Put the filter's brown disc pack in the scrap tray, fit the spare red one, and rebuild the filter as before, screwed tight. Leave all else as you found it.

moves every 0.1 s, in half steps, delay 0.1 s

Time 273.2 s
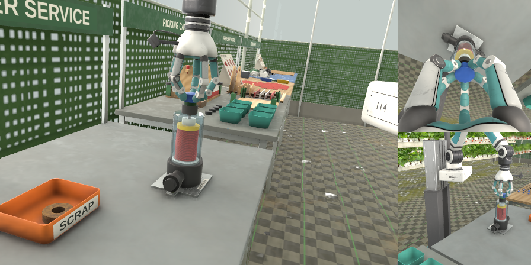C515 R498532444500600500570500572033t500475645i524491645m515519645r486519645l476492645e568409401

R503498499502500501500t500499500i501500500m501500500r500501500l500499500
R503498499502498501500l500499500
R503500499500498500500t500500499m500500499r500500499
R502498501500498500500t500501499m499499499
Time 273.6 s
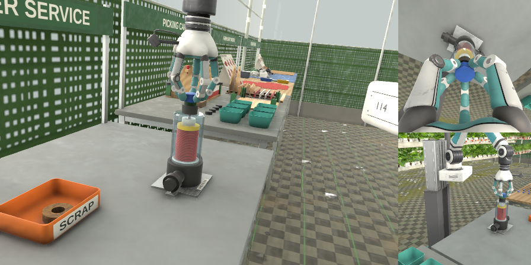C515 R498532444500600500568500573037t500472646i526490646m517521646r485521646l474492646e568409400

R503484499t500499500i501500500m500501500r499501500l499499500
R507464498t500494500i505498500m503506500r496506500l494497500
R519440494t500489500i511497500m506511500r492510500l489496500
R534428489t500486500i513496500m507513500r491512500l487496500
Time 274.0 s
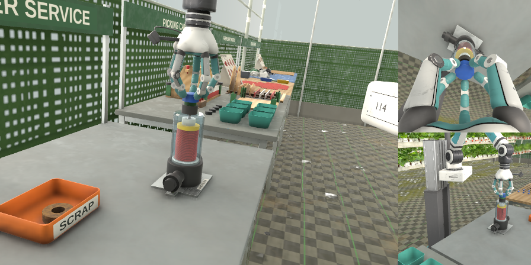C515 R499528444500600500568500574041t500471646i528490646m518522646r484523646l473491646e570407399

R549432482t500487501i513496501m507512501r492511501l487496501
R559440479t500489501i512497501m507510501r493510501l488496501
R563446479t500489501i511497501m507509501r493509501l488496501
R563448481t500489500i512497500m507509500r493510500l488496500
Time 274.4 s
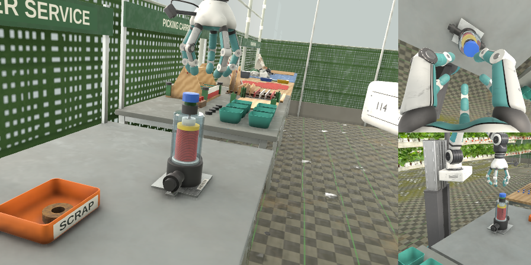C515 R508514440499600501568500574073t500455647i542486646m526536646r474536647l458486646e583400392

R549460484t500488500i512496500m507510500r493510500l488496500
R534474489t500489500i512496500m507510500r493510500l489497500
R517486496i508497500
hold
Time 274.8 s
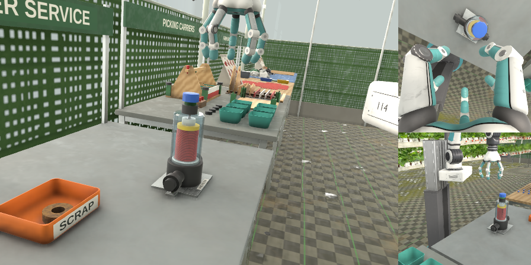C515 R519505437499600501568500574100t500441647i556482647m534547647r466547647l445482647e595397385

Rl498499500
hold
hold
hold
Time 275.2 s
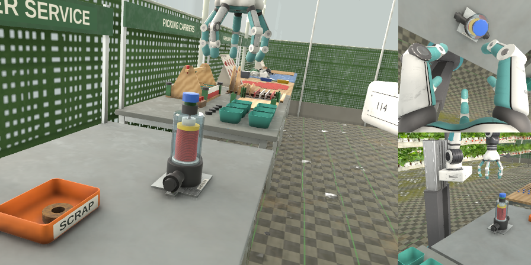C515 R520505436500600500568500573109t500437647i560480647m537551647r464550647l441481647e595397385

hold
hold
hold
hold
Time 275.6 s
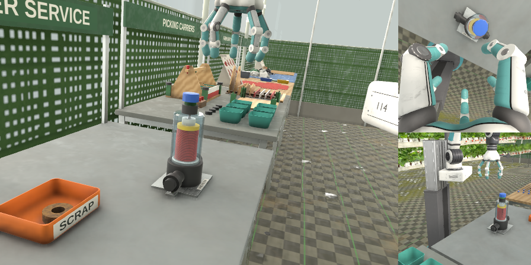C515 R520505436500600500568500573109t500437647i560480647m537551647r464550647l441481647e595397385

hold
hold
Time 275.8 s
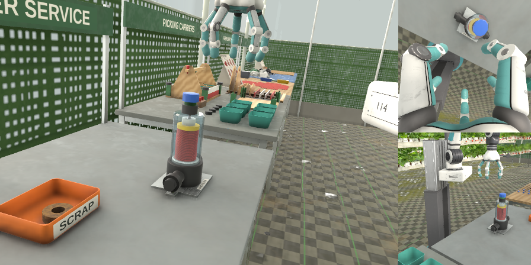C515 R520505436500600500568500573109t500437647i560480647m537551647r464550647l441481647e595397385

hold
hold
hold
hold
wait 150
done
